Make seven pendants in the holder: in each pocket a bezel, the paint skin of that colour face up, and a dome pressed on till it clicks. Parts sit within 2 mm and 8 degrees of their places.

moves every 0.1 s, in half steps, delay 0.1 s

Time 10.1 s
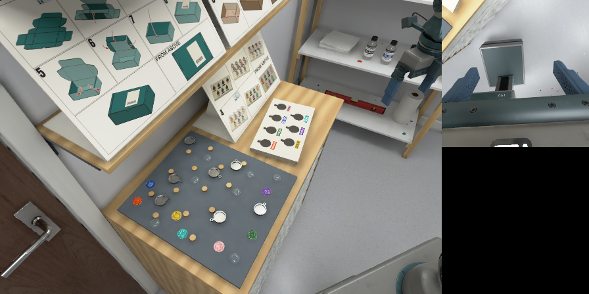C549 R610613387501600500593499537110e609536302

hold
B501500504
B505500514
B511500528
B517501543
R496500502 B521501555
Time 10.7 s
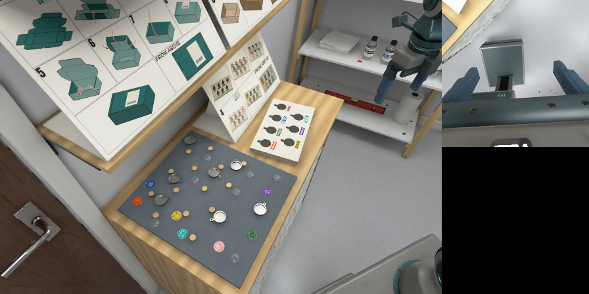C549 R604613389501600500591499541110e607536303

B525502565
R497500499 B528502572
B530502577
B531502579
B531502579
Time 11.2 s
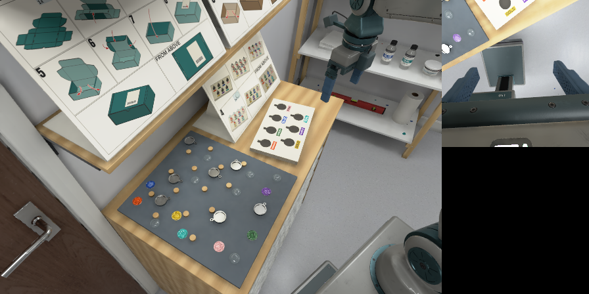C549 R568613395501600500578499562110e593536312

B530502576
B527502570
B524502562
B520501551
B515501537
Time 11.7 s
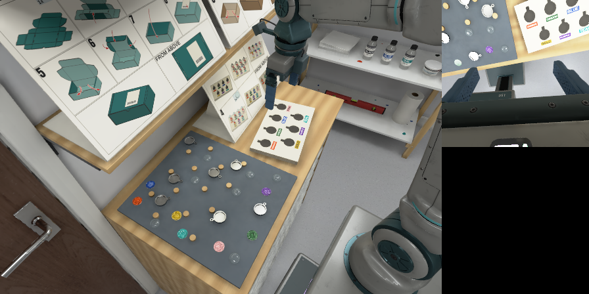C549 R528613391501600501559499581110e573536318

B509501523
R503500501
R504500500
hold
hold
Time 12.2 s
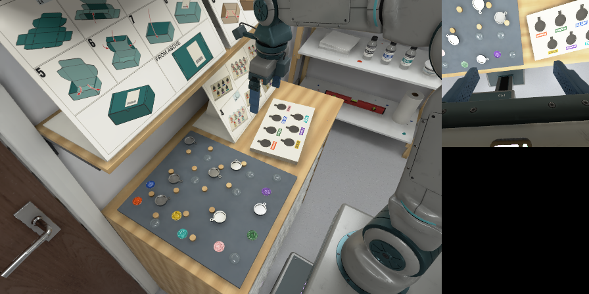C549 R523613390501600501556499583110e570536318

R498500501
hold
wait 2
R500502500 B500500500
R500510500e500510500
R500522500e500522500
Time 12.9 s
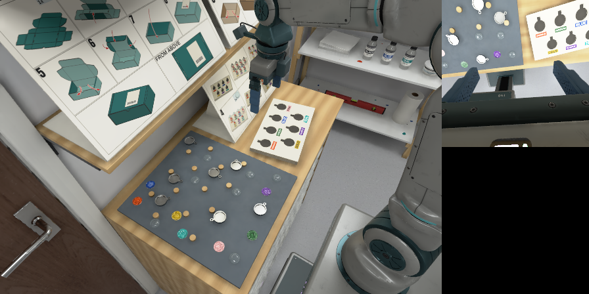C549 R523614390500600501556499583110e570536318

R500532500e500534500
R500542500e500540500
R500552500e498544501
R500554500e498544501
R500548500e500544500
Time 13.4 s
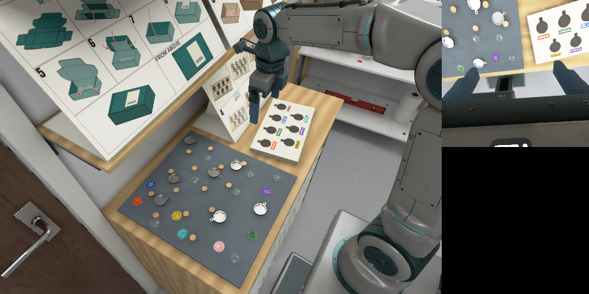C549 R523626390500600501556499583110e570547319

R500542500e500544500
R500542500e500544500
R500544500e500544500
R500542500e500544500
R500542500e500544500
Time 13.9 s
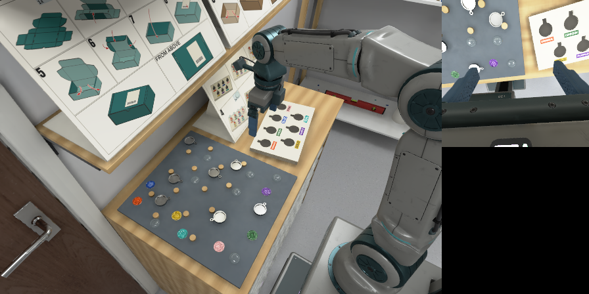C549 R523636390500600501556499583110e570556319

R500544500e500544500
R500544500e500544500
R500542500e500544500
R500542500e500544500
R500542500e500544500
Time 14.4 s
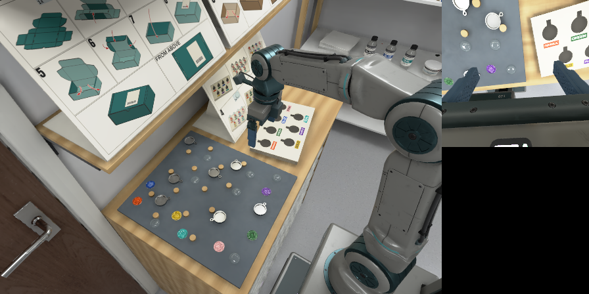C549 R523648390500600501556499583110e570569319

R500544500e500544500
R500544500e500544500
R500544500e500544500
R500544500e500544500
R500542500e502544499
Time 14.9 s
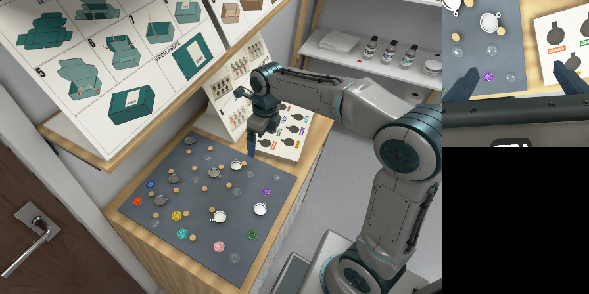C549 R523658390500600501556499583110e570578319

R500534500e502544499
R501522502e501536497
R500512500e501520497
hold
hold
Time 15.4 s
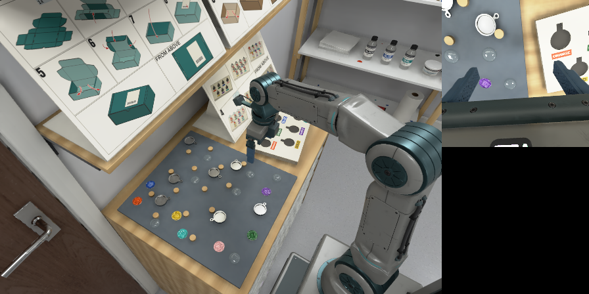C549 R523665390500600501556499583110e570588318

R497504499500508500460
R493506499500518500460
R491508499500528500460
R488508498500534500469
R486508497500536500500
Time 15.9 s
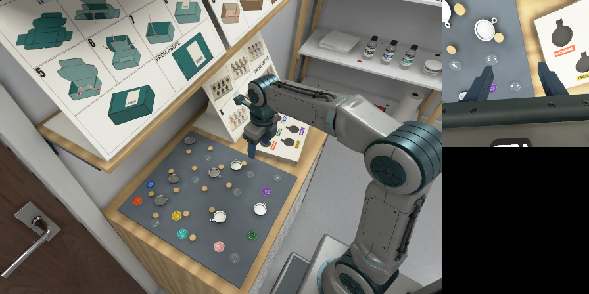C549 R521666390500600501567499574052e569588319

R484510498500538500500
R485510500500540500500
R487510499500540500500
R486510497500538500500
R486512497498538501500
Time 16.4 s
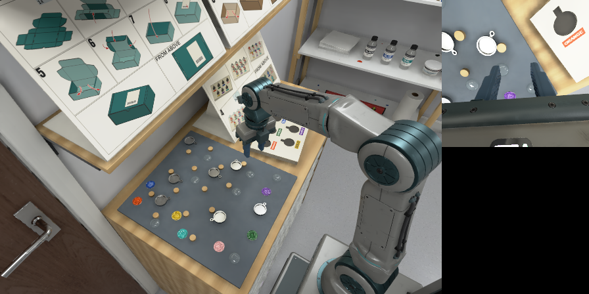C549 R518668389501600501588499547044e567588320

R484512498498538501500
R484512498500538500500
R486512497500538500500
R487512499500538500500
R487512499500538500500
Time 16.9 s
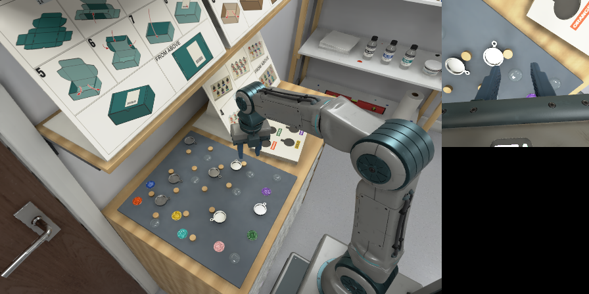C549 R514671389500600500599500515044e565589321

R484512498500538500500
R486514497500538500500
R486514497500540500500
R486514497500540500500
R484514498500538500500
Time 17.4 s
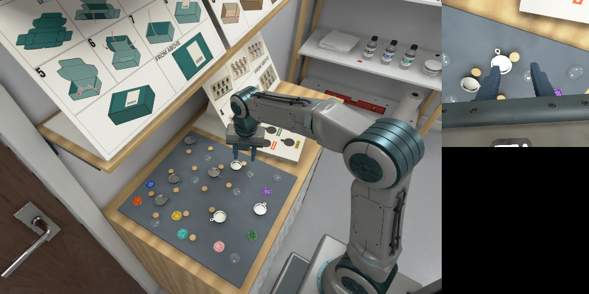C549 R510675388500600500597500476044e562590323

R485514500500538500500
R486514497500538500500
R486514497500538500500
R486514497500536500500
R488512498500530500500
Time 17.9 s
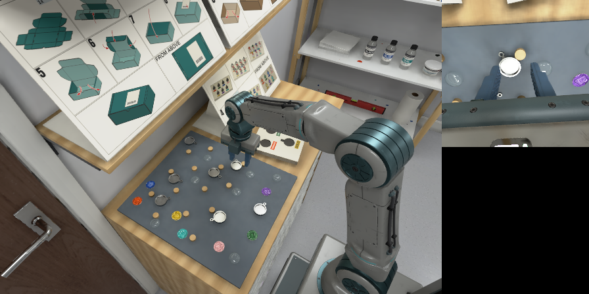C549 R506678388500600500585500448044e559591324

R491510499500524500500
R496506500500518500500
R496504500500512500500
R497502499
R498502501500502500500
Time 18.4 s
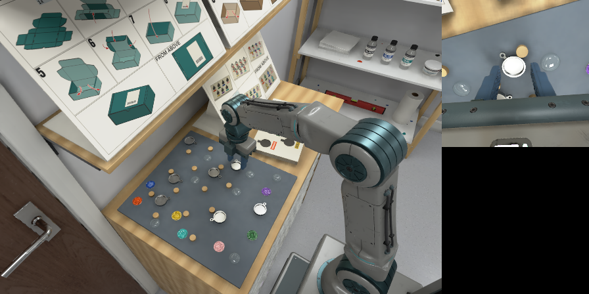C549 R504680387500600500575500434044e557592325

hold
R500500500
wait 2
R498508501501500502500
R497516499
R497518499
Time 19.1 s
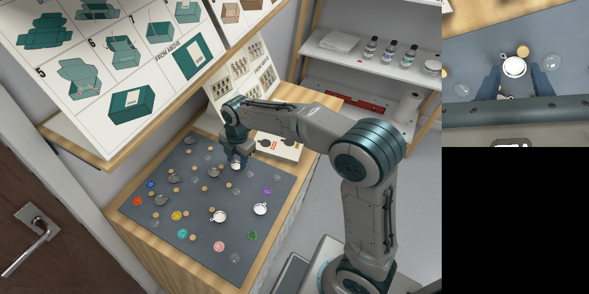C549 R504681388500600500575500434044e557592325

R500514500
R500508500
hold
hold
R500500500500500500488
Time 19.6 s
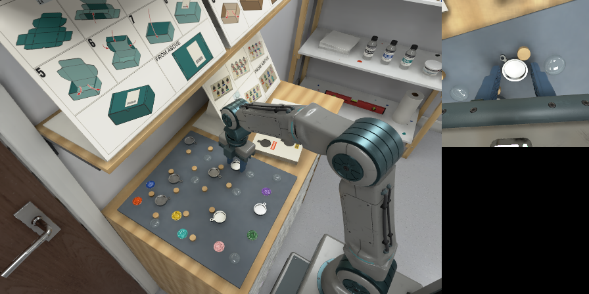C549 R504684387500600500575500434044e556592325

hold
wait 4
R500484500
R501472502
R507472506500492500500
R514486512500482500490
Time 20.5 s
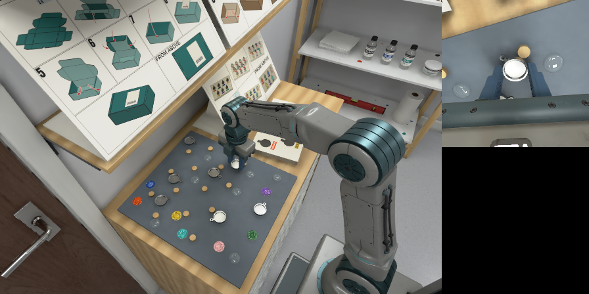C549 R504680388500600500575500434036e557592325

R521490519500474500500
R527490523500468500500
R531490526500464500500
R531492526500462500500
R529494527500460500500
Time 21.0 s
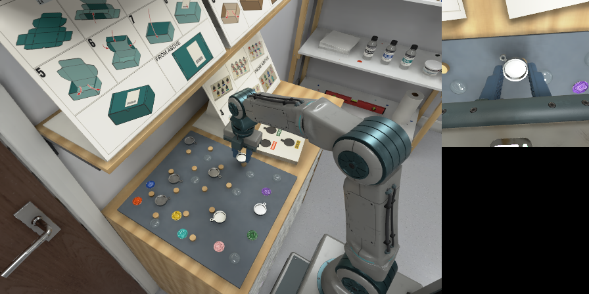C549 R509678392500600500588500453036e559591326

R531494526502460499500
R531494526502462499500
R531494526500462500500
R531496528500462500500
R531498526500462500500
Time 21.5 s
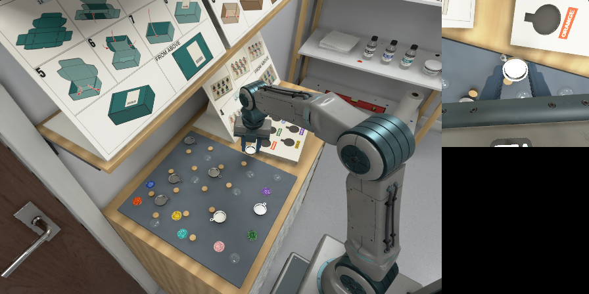C549 R518676400500600500599500490036e561592329

R530498524500462500500
R529500527500462500500
R529500527500462500500
R531500526500462500500
R527502523500466500500
